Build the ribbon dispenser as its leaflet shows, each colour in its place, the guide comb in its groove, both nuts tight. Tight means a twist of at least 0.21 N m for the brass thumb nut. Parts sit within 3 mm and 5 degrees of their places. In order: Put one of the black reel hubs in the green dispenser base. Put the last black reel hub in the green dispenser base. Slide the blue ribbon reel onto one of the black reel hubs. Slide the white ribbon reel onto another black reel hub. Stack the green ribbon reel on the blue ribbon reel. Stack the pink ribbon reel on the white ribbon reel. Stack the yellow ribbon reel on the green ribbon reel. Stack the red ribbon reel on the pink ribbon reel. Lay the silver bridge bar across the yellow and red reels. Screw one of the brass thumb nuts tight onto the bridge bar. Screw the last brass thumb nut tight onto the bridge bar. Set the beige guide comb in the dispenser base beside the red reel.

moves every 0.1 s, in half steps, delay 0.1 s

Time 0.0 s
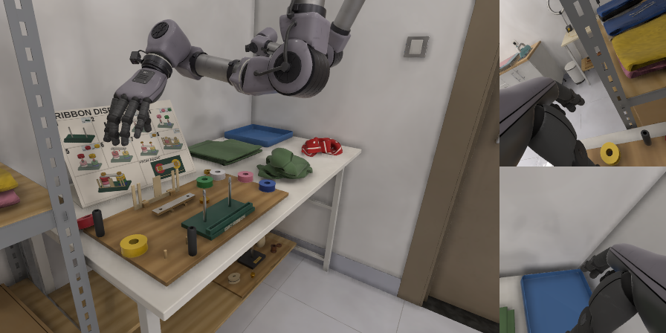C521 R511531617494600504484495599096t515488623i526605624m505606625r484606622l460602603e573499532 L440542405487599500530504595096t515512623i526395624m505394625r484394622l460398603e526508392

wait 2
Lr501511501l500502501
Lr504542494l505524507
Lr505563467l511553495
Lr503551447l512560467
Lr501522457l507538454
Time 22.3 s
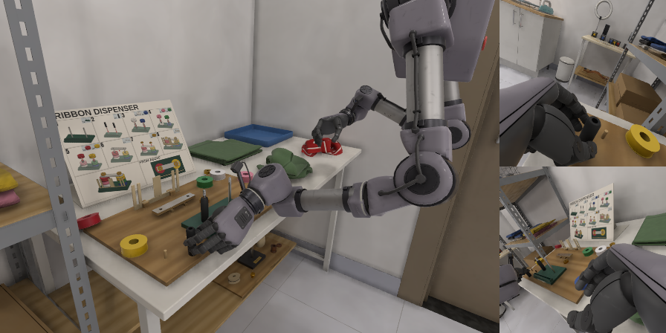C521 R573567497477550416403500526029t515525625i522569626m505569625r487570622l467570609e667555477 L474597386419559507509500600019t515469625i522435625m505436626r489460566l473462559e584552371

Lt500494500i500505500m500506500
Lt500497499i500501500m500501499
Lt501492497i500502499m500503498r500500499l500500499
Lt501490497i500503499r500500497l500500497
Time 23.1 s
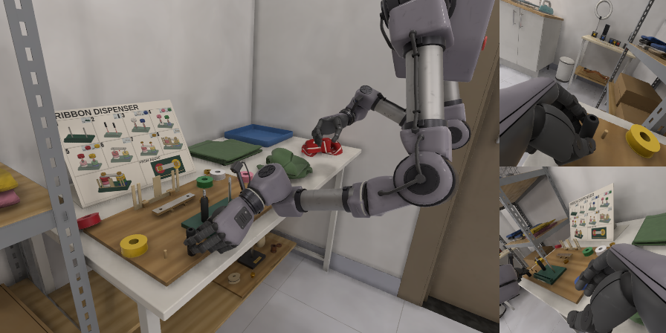C521 R573567497477550416403500526029t515525625i522569626m505569625r487570622l467570609e667555477 L475597386419559507509500600015t515467625i522437626m505438625r489460562l473462556e584552371

Lr500500497l500500498
L500494500
L500474500r500499498l500499498
L501450504500502500500
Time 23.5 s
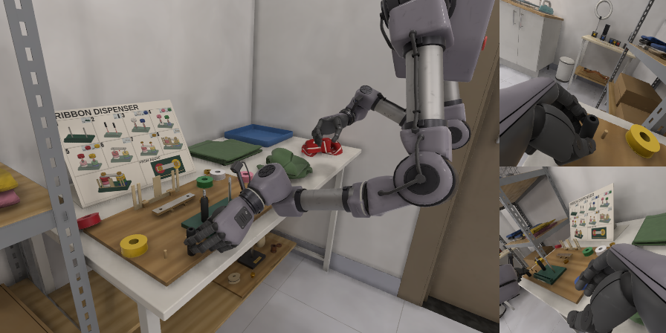C521 R573567497477550416403500526029t515525625i522569626m505569625r487570622l467570609e667555477 L475596386419559507509500600015t515467625i522437626m505439625r489460559l473462554e584552370

L508430521500508500500
L517420543500516500500r500499499l500499499
L524432568500528500500
L529452585500536500500
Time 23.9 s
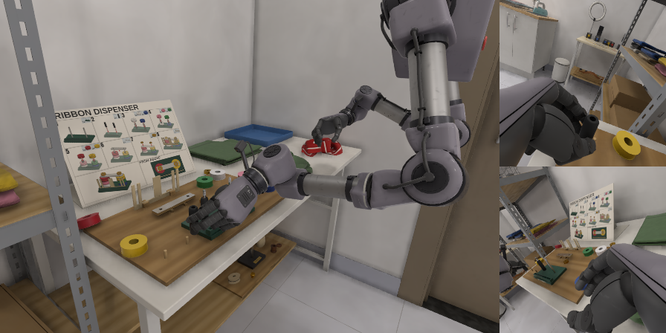C521 R573567497477550416403500526029t515525625i522569626m505569625r487570622l467570609e667555477 L477581393420559514517500598015t515467625i522437626m505439625r488458558l472461553e588550367

L533464592500540500500
L533470592501540502500
L532470595501540502500
L532470595500540500500
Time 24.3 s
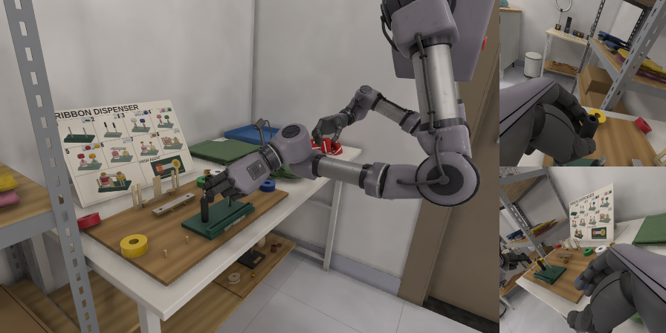C521 R573567497478550416403500526029t515525625i522569626m505569625r487570622l467570609e667555477 L484573413427559535544500590015t515467625i522437626m505439625r488458558l472461552e599553376

L530470595502540499500
L528474588503538501500
L521490567501530502500
L514506542500518500500
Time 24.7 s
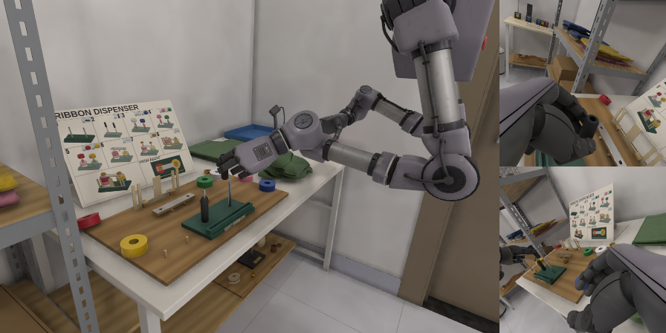C521 R573567497477550416403500526029t515525625i522569626m505569625r487570622l467570609e667555477 L491567432439559554566500575015t515467625i522437626m505439625r488458558l472461552e608555390

L508510521502510499500
hold
L500502500
hold
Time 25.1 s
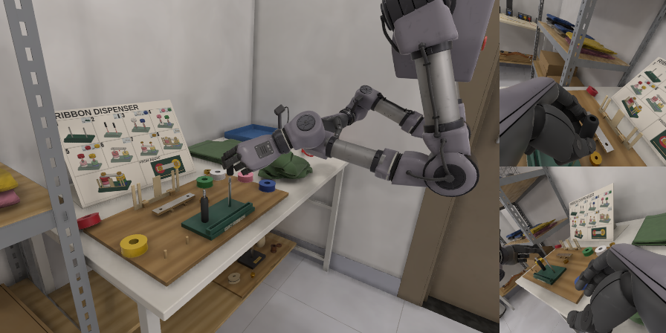C521 R573567497477550416403500526029t515525625i522569626m505569625r487570622l467570609e667555477 L492569436443559557571500571015t515467625i522437626m505439625r488458558l472461552e610555392

hold
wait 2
L498500501
hold
hold
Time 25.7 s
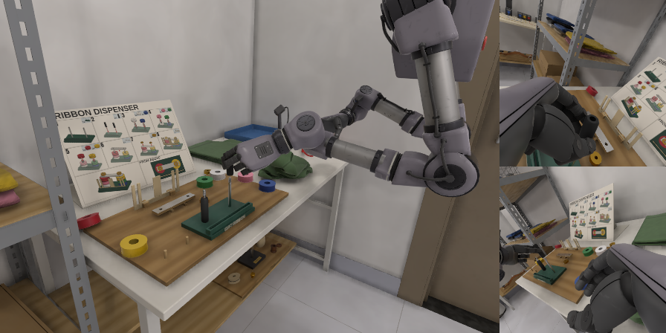C521 R573567497477550416403500526029t515525625i522569626m505569625r487570622l467570609e667555477 L492569436443559558571499571015t515467625i522437626m505439625r488458558l472461552e609555392

hold
L501504502494500502500
L503508503489500504500
L504510505490500506500
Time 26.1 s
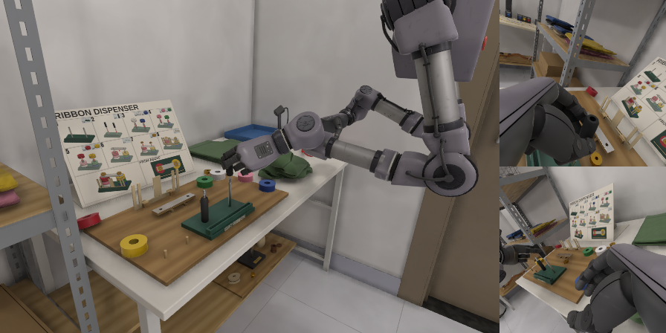C521 R573567497477550416403500526029t515525625i522569626m505569625r487570622l467570609e667555477 L492570437442560555571504571015t515467625i522437626m505439625r488458558l472461552e610555393

L503508503491500505500
L501508502
L500508500498500501500
L500512500
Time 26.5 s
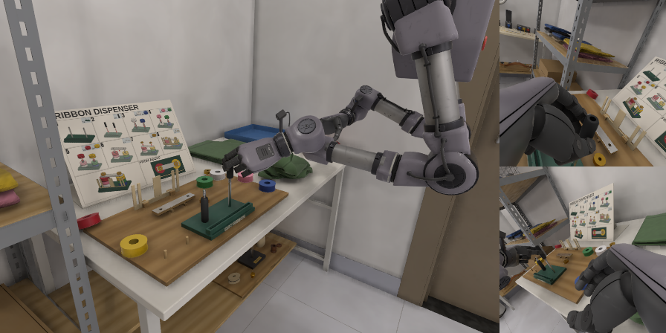C521 R573567497477550416403500526029t515525625i522569626m505569625r487570622l467570609e667555477 L492572437441561553571508570015t515467625i522437626m505439625r488458558l472461552e611555394

L500514500
hold
L500502500
hold
